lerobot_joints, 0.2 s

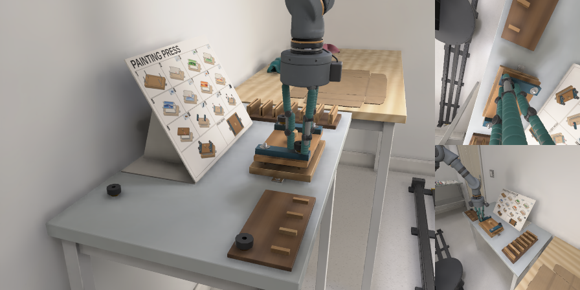R joints -19 47 35 110 -11 41 169, 524 -118 78, 0 0 -100, 45 89 0, 27. Torso joints 732. Base. Camera 386 721 416, 34 -86 -37, -93 -36 -2
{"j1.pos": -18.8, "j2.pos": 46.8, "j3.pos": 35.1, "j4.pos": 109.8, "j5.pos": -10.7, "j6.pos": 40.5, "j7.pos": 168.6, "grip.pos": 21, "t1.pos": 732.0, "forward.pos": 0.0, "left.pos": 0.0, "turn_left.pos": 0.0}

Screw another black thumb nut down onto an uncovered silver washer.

{"j1.pos": -19.0, "j2.pos": 47.0, "j3.pos": 35.1, "j4.pos": 110.0, "j5.pos": -10.6, "j6.pos": 40.2, "j7.pos": 169.1, "grip.pos": 0, "t1.pos": 731.9, "forward.pos": 0.0, "left.pos": -0.2, "turn_left.pos": 0.0}
